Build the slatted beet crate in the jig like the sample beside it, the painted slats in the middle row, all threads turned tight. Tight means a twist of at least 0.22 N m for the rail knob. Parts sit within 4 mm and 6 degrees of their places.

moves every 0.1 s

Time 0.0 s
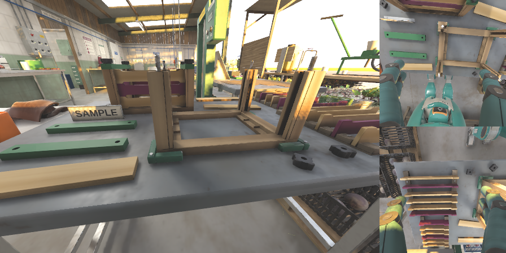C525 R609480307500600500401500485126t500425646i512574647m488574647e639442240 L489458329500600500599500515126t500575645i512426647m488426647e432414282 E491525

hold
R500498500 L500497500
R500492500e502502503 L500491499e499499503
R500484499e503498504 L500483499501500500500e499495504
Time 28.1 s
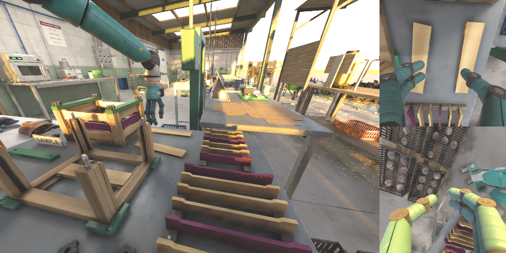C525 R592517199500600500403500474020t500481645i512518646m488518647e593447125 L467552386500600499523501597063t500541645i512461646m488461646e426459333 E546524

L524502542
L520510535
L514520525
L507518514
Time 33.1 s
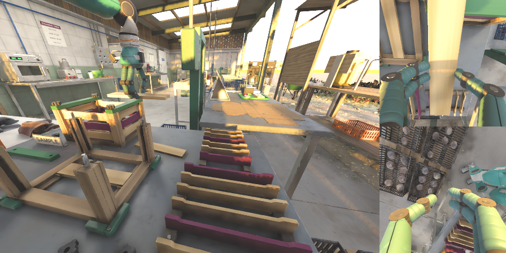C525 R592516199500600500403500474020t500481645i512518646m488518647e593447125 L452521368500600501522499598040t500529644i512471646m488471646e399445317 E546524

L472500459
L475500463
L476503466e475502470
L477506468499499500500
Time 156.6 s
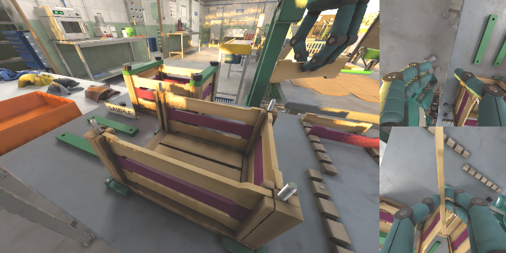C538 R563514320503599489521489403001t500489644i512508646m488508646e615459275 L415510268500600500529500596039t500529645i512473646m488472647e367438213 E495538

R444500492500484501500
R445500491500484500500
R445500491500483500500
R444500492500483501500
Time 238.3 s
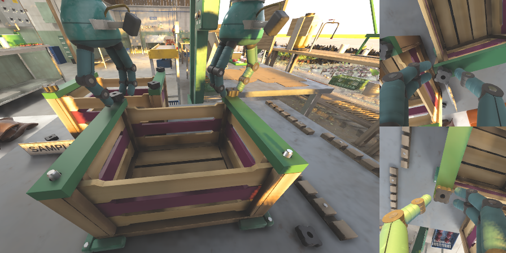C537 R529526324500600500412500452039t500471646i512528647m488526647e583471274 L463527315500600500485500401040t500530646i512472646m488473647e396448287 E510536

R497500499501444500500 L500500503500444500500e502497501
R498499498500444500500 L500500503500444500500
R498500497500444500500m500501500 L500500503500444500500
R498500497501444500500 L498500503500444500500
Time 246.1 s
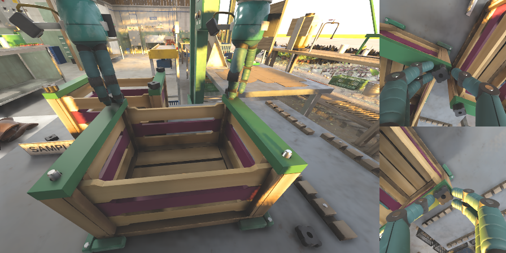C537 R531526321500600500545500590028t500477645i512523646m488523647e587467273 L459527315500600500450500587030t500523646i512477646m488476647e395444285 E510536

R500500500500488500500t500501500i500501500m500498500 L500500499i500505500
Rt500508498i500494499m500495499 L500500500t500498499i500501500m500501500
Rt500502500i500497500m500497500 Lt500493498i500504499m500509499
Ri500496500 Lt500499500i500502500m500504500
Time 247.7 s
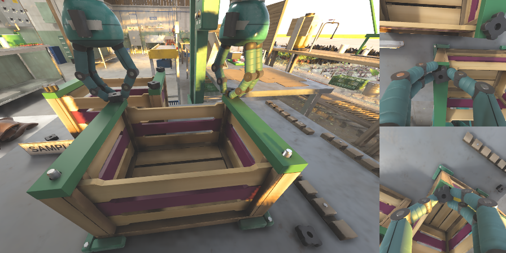C537 R528526322500600500554500416018t500483645i512520646m488515646e584468274 L461527317500600500600500497017t500516645i512484646m488479647e396447287 E510536

R499500503499556500500t500499500i500499500m500501500 L503500500501557500500t500500499i500499500m500502500e502500501
R499500503499557500500 L502500499501557500500m500501500
R500500503500557500500m500501500 L502500499500557500500t500501500
R500501503500556500500 L502501498500557500500i500499500
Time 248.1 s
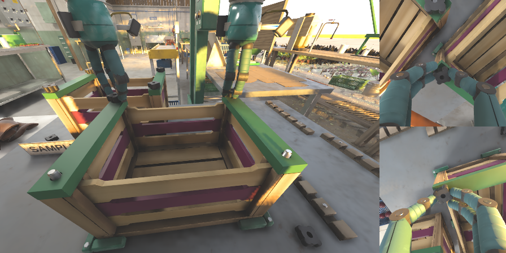C537 R528526323500600500473500404020t500482645i512520647m488516646e584469274 L462527317500600500563500422020t500518645i512483646m488479647e396448287 E510536

R501500503500556500500 L502500497500557500500t500499500e500500500
R502500503500556500500e500506500 L500500497500557500500
R503500502500557500500 L500500497500558500500t500498499
R503501501499557500500 L499500497500558500500
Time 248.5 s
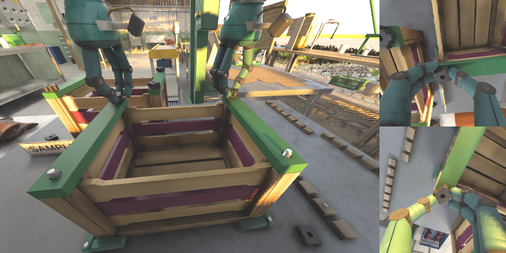C537 R529526324500600500415500448020t500481645i512520647m488517646e583471274 L463527315500600499493499400020t500518645i512483646m488479647e396448287 E510536

R503500501499556500500 L498500498501557500500e498500498
R503500500500556500500 L497501498501557500500t500496499i500501500
R503500499500553500500 L497500499500553501500
R502501499500533500500i500499500 L498500500500533501500m500501499
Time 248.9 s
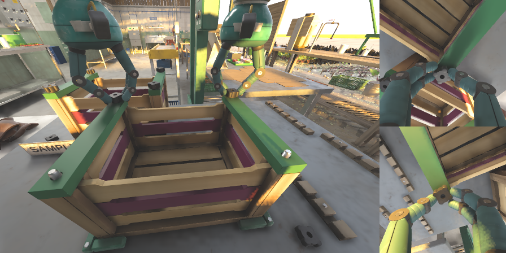C537 R530526324500600500406500533020t500481645i512521647m488517646e584473274 L462527314500600500417500444019t500518645i512483646m488479647e395449286 E510536

R500500500500512500500 L499500501500512500500m500502499
R500500500
hold
Lt500498500
Ri500499500 Lt500499500m500501500
Rt500499500i500501500m500501500 Lt500501500i500499500m500499500
Rt500497500i500502500m500503500 L500499502500499500500t500502500i500497500m500498500
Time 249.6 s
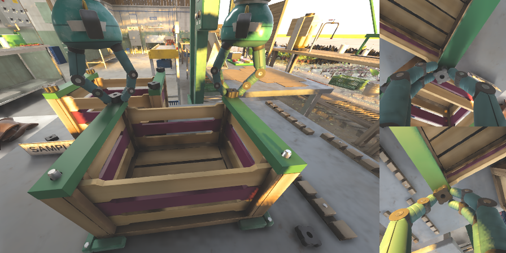C537 R531526324500600500407500537020t500481645i512521647m488517646e584473274 L461527314500600500415500448020t500518645i512483646m488479647e394449286 E510536

R499499500500496500500t500496500i500504500m500504500 L500499502500495500500t500504500i500496500m500496500
R498499501500476500500t500495500i500505500m500505500 L501500502500476500500t500504500i500495500m500495500
R497500501500455500500t500492500i500506500m500508500 L502500502500456500500t500510500i500492501m500494500e503496502
R497500501500446500500 L503500502500446500500i500493501m500497500
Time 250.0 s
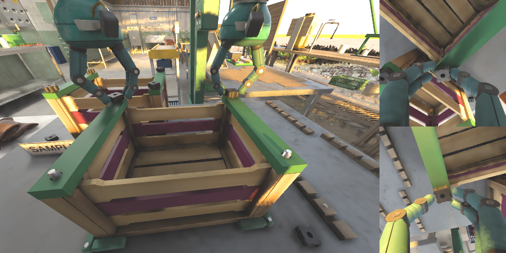C537 R530526324500600500400500503032t500475646i512526647m488522646e584472274 L462527315500600500438500422031t500524645i512478646m488474647e395449287 E510536

R497500500500444500500m500505501 L503500502500444500500t500505500
R497499499501443500500 L502499503500444499500i500497500
R497500498501443500500m500502500 L500500503500444499500e502496500
R498500498500443500500 L499500503500444500500
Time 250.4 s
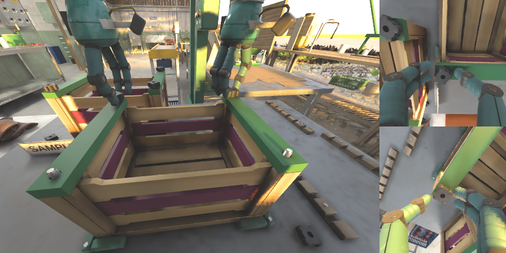C537 R528526324500600500432500427040t500471646i512528647m488527647e584470275 L462527316501600500517500402039t500529646i512473647m488472647e396448287 E510536

R498500498500443500500 L500500503500445500500
R498501497500443500500 L499501502500444500500
R499500497501444500500 L498500503500444500500e500497499
R500500497501444500500 L497500502500444500500
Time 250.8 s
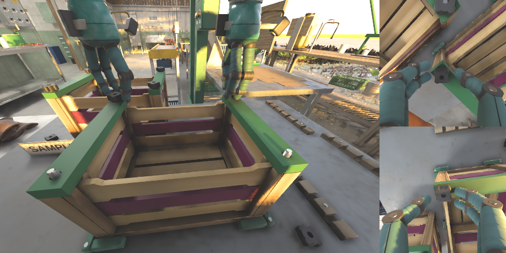C537 R528526323500600500511500401040t500471646i512528647m488528646e584469274 L462527317500600500585500447040t500529646i512472647m488472647e396447287 E510536

R501500497500443500500 L497500501500444500500
R502501497500443500500 L497501501500444500500
R502500497500443500500 L497500501500444500500e499495499
R502500497500444500500 L497500500500444500500
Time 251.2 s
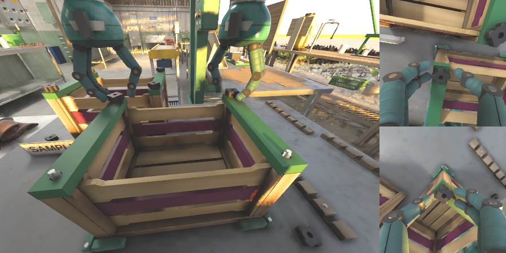C537 R528526321500600500582500443040t500471646i512528647m488528646e585468274 L461527318500600500596500529040t500529646i512472647m488472647e396446287 E510536

R503500498500444500500 L497500499500445500500
R503498500501443501500 L497499498500445500500
R503500500500443501500 L498500497500444499500e499495497
R503500500500443500500 L498500497500444500500
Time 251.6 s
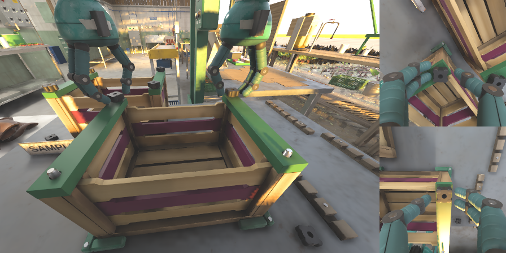C537 R530526321500600500597500525040t500471646i512528647m488528646e586468274 L459527317500600500543500590040t500529646i512472647m488472647e395445286 E510536

R503500501501443500500t500504500i500495499m500496500 L499499497500444500500t500496500i500504500m500504500
R504502501501444500500t500505500i500494499m500490500 L499502497499444500500t500495500i500505500m500505500
R503500502500448500500t500505500i500494500m500495500 L500500498500448500500t500495500i500505500m500505500
R501499502500467500500t500505500i500501500m500495500 L500499498500467500500t500495500i500505500m500500499e500496499
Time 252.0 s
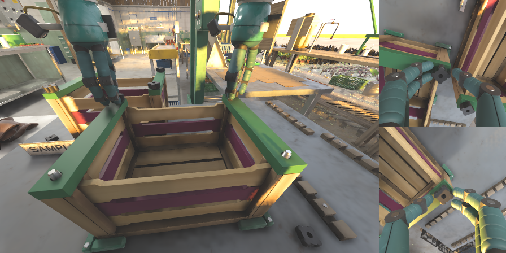C537 R531526321500600500547500588030t500475645i512524647m488522646e587467273 L459527316500600500463500593032t500525645i512476647m488475647e395445285 E510536

R500500501500488500500t500505500i500502500m500497500 L500500499t500495500i500505500m500499500
R500500500t500507498i500494499m500494499 Lt500493498i500506499m500507499
Rt500502500i500496500m500498500 L500500500500500500500t500498500i500503500m500503500
Ri500495500 Lt500501500i500501500m500505500
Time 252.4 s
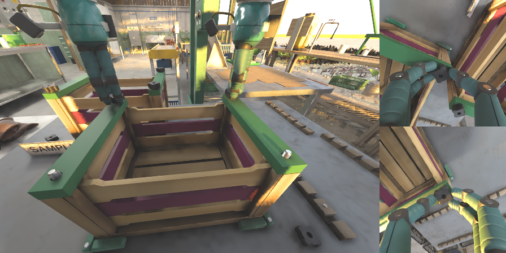C537 R531526321500600500538500593021t500481645i512521646m488518646e587467273 L459527316500600500453500589022t500519645i512482646m488478647e395444285 E510536

R500499500500504500500t500501500i500499500m500499500 L500500500500504500500t500495499i500503499m500503499
R499500499500523500500t500506498i500496499m500496499 L500500502500523500500t500489496i500508497m500508497
R498500498500545500500 L500500503500544500500t500491497i500506498m500507498
R497500498500555500500 L500500503500554500500t500495499i500503500m500506499e500501501
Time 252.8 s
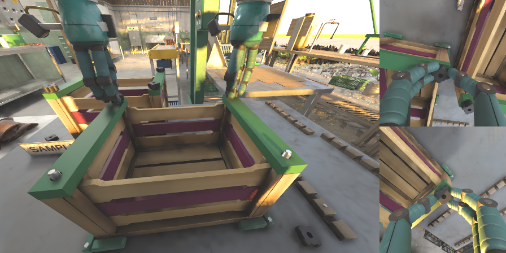C537 R530526321500600500567500574019t500482645i512521647m488515646e587467273 L459527316500600500486500599017t500517644i512487645m488478646e395445285 E510536

R497500499500557500500t500504499i500495499 L501500503500556500500t500496499i500500501
R497500500499557500500t500503499i500496499 L502500503501556500500t500499500i500498501m500504499
R497500500499556500500t500502500 L502500503501556500500t500500501m500503499
R497500500499557500500i500497499m500501500 L502500502500556500500t500501500e502501501
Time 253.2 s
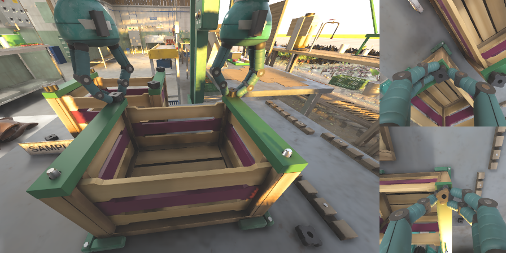C537 R529526321500600500600500499018t500482645i512521647m488514645e586468274 L460526317500600500564500577018t500517645i512486646m488478647e395445286 E510536

R497500501500557500500t500501500 L502500502500556500500t500500499
R497500502500557500500 L503500502500556500500t500499499i500499500
R497501502499557500500t500502499 L503501500500556500500m500502500
R498500503499557500500m500500501 L503500500501556500500m500502500e502500502
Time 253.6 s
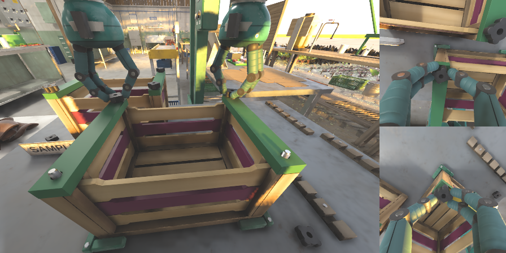C537 R528526322500600500564500423019t500482645i512521646m488515645e584469274 L461527318500600500600500503019t500517645i512485646m488478647e396447287 E510536

R498500503500556500500t500501500i500498500 L503500499501556500500
R499500503500556500500 L503500498500556500500
R500499504500557500500 L502500498500556500500
R501501503499557500500m500501500 L502500498500556500500m500503499e501501500
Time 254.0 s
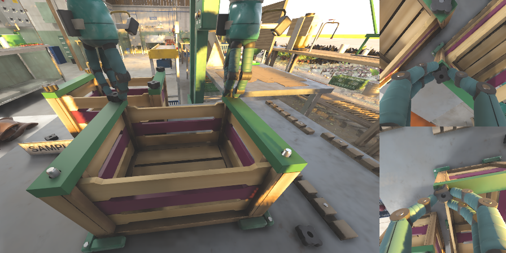C537 R528526323500600500485500401019t500482645i512521647m488515646e584469275 L462527317500600500569500427019t500517645i512485646m488478647e396447287 E510536

R501501503499557500500i500499499e498505499 L501500497500556500500
R502500503500557500500t500500499 L501500497500556500500m500502499
R502501502500557500500t500500499 L500501497500556500500
R503500501500557500500 L499500497500556500500t500498500e498500499
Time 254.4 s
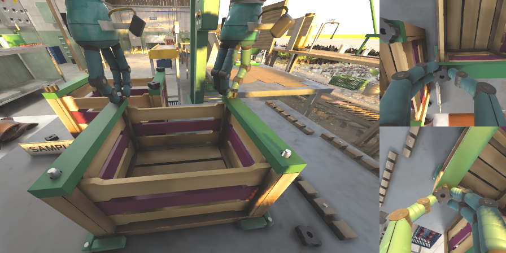C537 R529526324500600500415500447020t500481645i512521646m488516646e583471274 L462527315500600500492500400019t500518645i512485646m488479646e396449287 E510536

R504500501500557500500t500502500i500498500m500499500 L498501497500556500500
R504500500499557500500t500503500i500497500 L498500498500556500500
R503500499499553500500 L498500499500552500500
R502500499499533500500 L499501500500532500500
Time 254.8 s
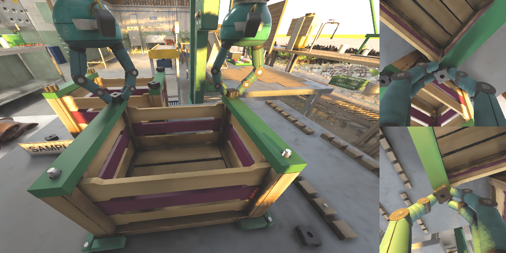C537 R530526324500600500404500527019t500482645i512521647m488515646e584472274 L462527314500600499421500438019t500518645i512485646m488479646e394449286 E510536

L499500500501512500500m500501500
R500500500500502500500 Lt500499499e501496500
Rt500501499i500498499 Lt500499500i500499501
Lm500501500
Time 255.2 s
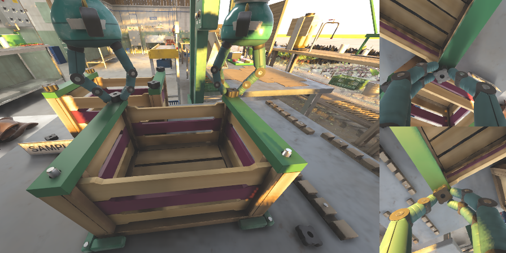C537 R531526324500600500407500537019t500482645i512521647m488515646e585472274 L461526314500600500415500447019t500518645i512485646m488479646e394448286 E510536

Ri500499500 L500500501t500499500
Rt500501500 Li500501500
R499500499t500499500i500501500m500501500 L500501502t500501500i500500499m500499500
Rt500498500i500502500m500503500 Lt500502500i500498499m500497500
R499500499500496500500t500497500i500504500m500504500 L500500503500496500500t500503500i500496500m500496500
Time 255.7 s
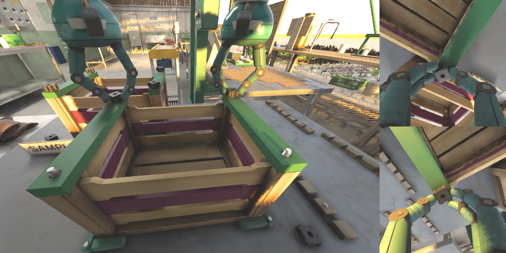C537 R530526324500600500407500537021t500481645i512522647m488516646e585472274 L461526315500600500415500447022t500520646i512484646m488478647e394448286 E510536

R498500499500478500500t500496500i500505500m500505500 L500500503500478500500t500504500i500495500m500495500
R498500500500459500500t500490500i500507500m500510500 L501500502500459500500t500509500i500491501m500494500
R498500501501450500500i500504500 L502501501499451500500t500510500i500492501m500497500
R498500500501448500500t500495500 L502501501499450500500t500505500e503497501
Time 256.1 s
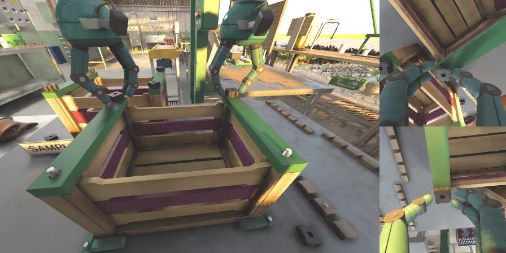C537 R530526324500600500401500486037t500472645i512528647m488525646e584471274 L462526316500600500452500412037t500528646i512476647m488472647e395449287 E510536

R499500500500448500500m500503500 L501500502500449500500i500496500
R498499500500448500500 L501499502500449500500
R498501499500448500500 L500501502500449500500
R498500498501448500500 L500500503500449500500e501497500
